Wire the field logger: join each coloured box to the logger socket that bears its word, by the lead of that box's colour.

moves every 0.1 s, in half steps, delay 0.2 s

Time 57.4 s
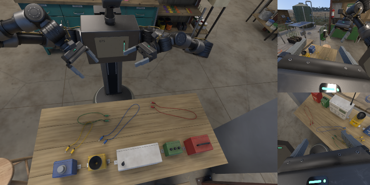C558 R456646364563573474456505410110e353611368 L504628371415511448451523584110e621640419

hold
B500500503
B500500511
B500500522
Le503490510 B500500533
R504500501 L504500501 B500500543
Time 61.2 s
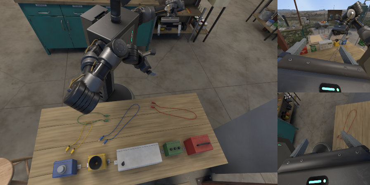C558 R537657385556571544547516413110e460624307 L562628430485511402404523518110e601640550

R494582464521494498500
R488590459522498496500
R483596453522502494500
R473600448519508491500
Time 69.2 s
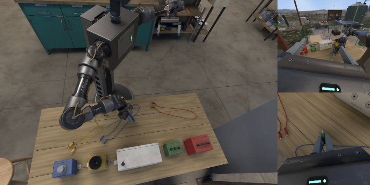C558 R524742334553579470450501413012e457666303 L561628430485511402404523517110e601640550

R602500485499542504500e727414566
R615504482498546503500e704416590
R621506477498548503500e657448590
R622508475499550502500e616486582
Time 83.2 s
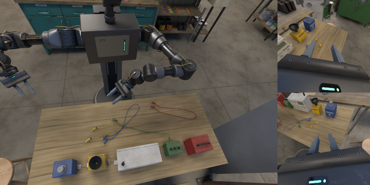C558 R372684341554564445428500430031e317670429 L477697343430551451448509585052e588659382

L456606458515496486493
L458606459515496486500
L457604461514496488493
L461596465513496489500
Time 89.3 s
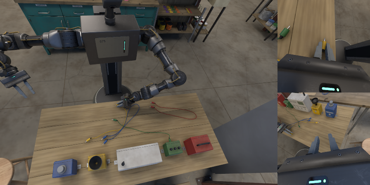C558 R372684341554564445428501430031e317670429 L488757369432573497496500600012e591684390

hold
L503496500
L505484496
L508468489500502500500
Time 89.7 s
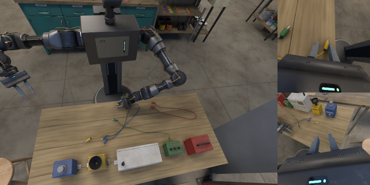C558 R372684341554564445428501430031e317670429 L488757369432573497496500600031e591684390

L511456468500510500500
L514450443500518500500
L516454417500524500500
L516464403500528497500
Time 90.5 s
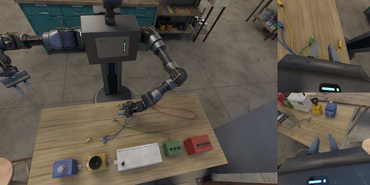C558 R372684341554564445428501430031e317670429 L494744345434574513520500598031e579667378

L496514465498510499500
L495514484498506499500
L495510496
L500504500500500500500
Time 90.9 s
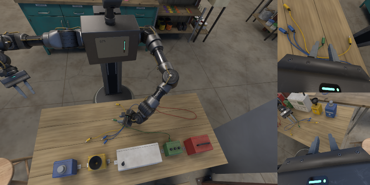C558 R372684341554564445428501430031e317670429 L493745335436574519529500596031e567666373

hold
hold
L492510504500498500500
L484520508500496500500
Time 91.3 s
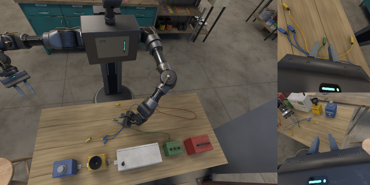C558 R372684341554564445428501430031e317670429 L493746335436574520529500596031e567666373

L478530514500496500500
L476536512500494500500
L477536511500494500500
L482530507500494500500
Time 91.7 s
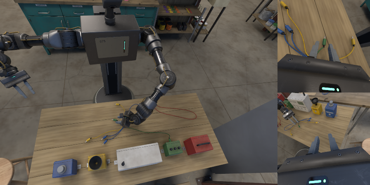C558 R372684341554564445428501430031e317670429 L490751336435574518527500596031e566671373

L488522503
L493514502
L496508502
hold
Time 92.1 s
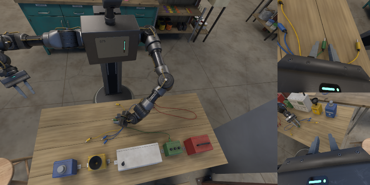C558 R372684341554564445428501430031e317670429 L486757338435574516524500597031e565675374

L500500500
L500500500500500500469
hold
hold
hold
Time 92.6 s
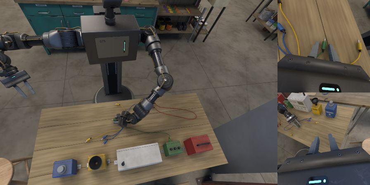C558 R372684341554564445428501430031e317670429 L486757338435574516524500597027e564675374

hold
hold
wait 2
L507488498500496500500
L516474495500490500500
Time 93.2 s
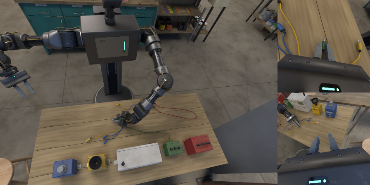C558 R372684341554564445428501430031e317670429 L486757338435574516524500597012e564675374

L527464490500476500500
L535462489500462500500
L547460487500450500500
L556462484500444500500
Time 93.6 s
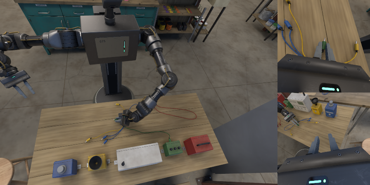C558 R372684341554564445428501430031e317670429 L491751336433574505508500600012e575674377

L561468480499442502500
L565474478499440502500
L565480478500440500500
L569486476500440500500e547496537
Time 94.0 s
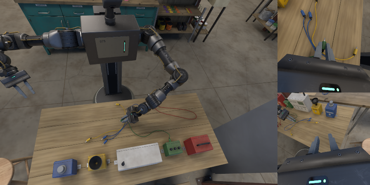C558 R372684341554564445428501430031e317670429 L503744332437574477467500594012e592674388

L570490475500442500500e538498533
L569494473500442500500e529504528
L566500471500442500500e519504519
L566502467500440500500e507508510
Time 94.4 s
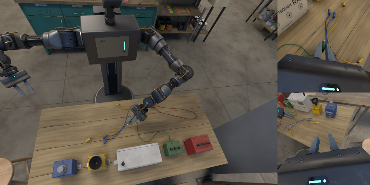C558 R372684341554564445428501430031e317670429 L518742327452574453430500572012e600675395

L565504465500440500500e500508503
L561506463500440500500
L559512459500440497500
L553514454500442497500
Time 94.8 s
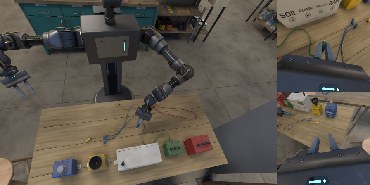C558 R372684341554564445428501430031e317670429 L531742320476574437407499536012e601676396

L544516453500446500500
L535516456500452500500
L523514462500462500500
L512510469501472498500
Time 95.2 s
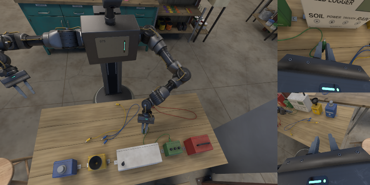C558 R372684341554564445428501430031e317670429 L541746310501574433400499497012e593679390

L508508476501482498500
L506506482
L504504491498496499500
hold
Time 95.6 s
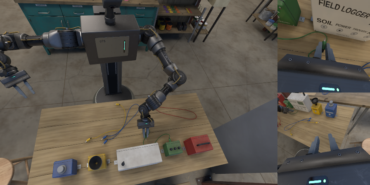C558 R372684341554564445428501430031e317670429 L543748305512574434402500483012e587680386

L500500500
hold
L501500498
L509500491
L516500482
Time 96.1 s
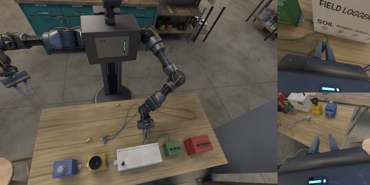C558 R372684341554564445428501430031e317670429 L543748304513574434402500482012e587681386

L519498474
L517498470
L511500471
L506500478
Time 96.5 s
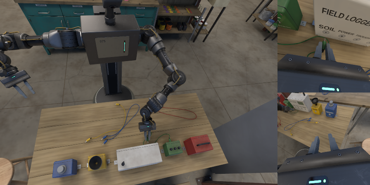C558 R372684341554564445428501430031e317670429 L547748299512574434402500482012e586680385

L505500484
L502500487
L501500488
L503500485
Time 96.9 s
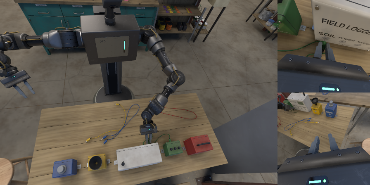C558 R372684341554564445428501430031e317670429 L548748296512574434402500482012e585679384

L503500485497500500500
hold
L503500485
hold
hold
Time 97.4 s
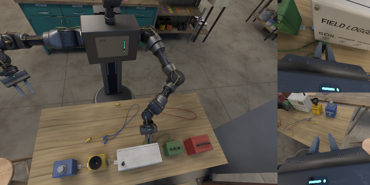C558 R372684342554564445428500430031e317670429 L548748296512575435402500482012e584679384

L500498493
L499498502
L495496504
hold
hold
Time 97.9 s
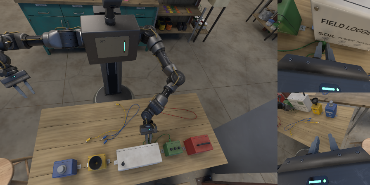C558 R372684341554564445428501430031e317670429 L547748296512574434402500482012e585679384

L498498499
L499500494
L501500491
L503500490
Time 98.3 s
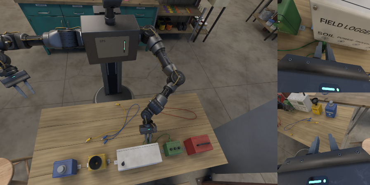C558 R372684341554564445428501430031e317670429 L547747296512574434402500482012e585679384

L504498488
L501496491
hold
hold
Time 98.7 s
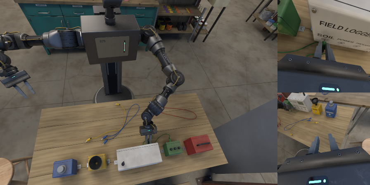C558 R372684341554564445428501430031e317670429 L547748294512574434402500482012e584679383

L501496491
L502496487
L502496484
L504496481
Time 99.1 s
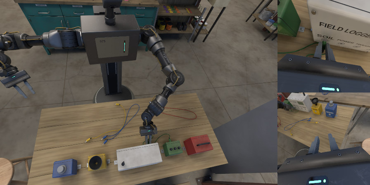C558 R372684341554564445428501430031e317670429 L547748294512575434402500482012e583679383

L504496478
L505496476
hold
hold
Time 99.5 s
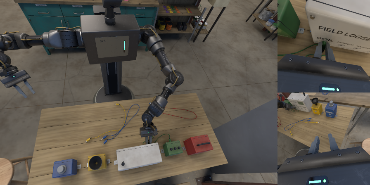C558 R372684342554564445428500430031e317670429 L548748292512575435402500482012e582679382

hold
L503496490
L502496497
L500496503
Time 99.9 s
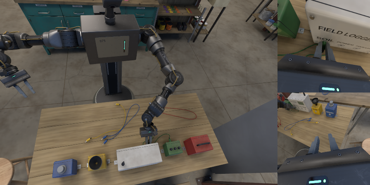C558 R372684342554564445428500430031e317670429 L548748292512575435402500482012e582679382

L499496504
hold
hold
hold
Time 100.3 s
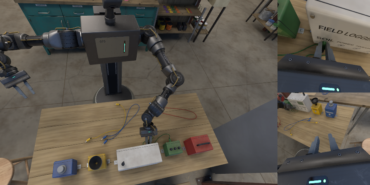C558 R372684341554564445428501430031e317670429 L548748292512574434402500482012e583679383

hold
L500498503500500500500
hold
L500498503
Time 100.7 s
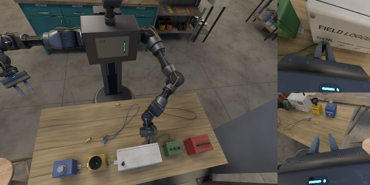C558 R372684341554564445428501430031e317670429 L548748292512574434402500482012e583679383

hold
L500500500
hold
hold
hold
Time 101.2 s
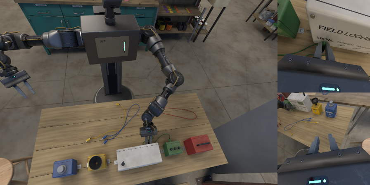C558 R372684341554564445428501430031e317670429 L548748292512574434402500482012e582679383

L502500501500500500518
hold
hold
hold
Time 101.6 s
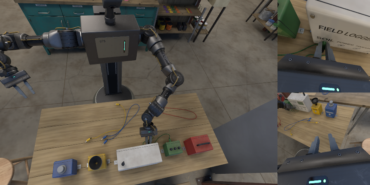C558 R372684341554564445428501430031e317670429 L548748292512574434402500482019e583679383

hold
hold
L498496503
L491482516
L478470526500504500500
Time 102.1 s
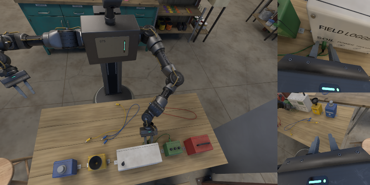C558 R372684341554564445428501430031e317670429 L548748293512574434402500482030e583679383

L454462533500518500500
L429462537500530500500
L400468536499542502500
L382480530500546500500
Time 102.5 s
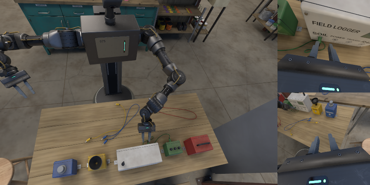C558 R372684341554564445428501430031e317670429 L538740299504574433400500494030e585676384

L374490524500550500500
L368496518500550500500
L372504513499548502500
L374510510499548502500
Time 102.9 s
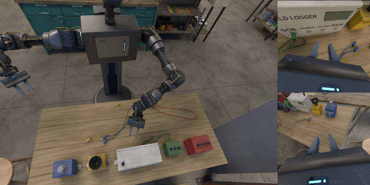C558 R372684341554564445428501430031e317670429 L513738305481574435404500528030e580675380

L386518506499544502500
L404522502500538500500
L425526497500530500500
L445526494499524502500
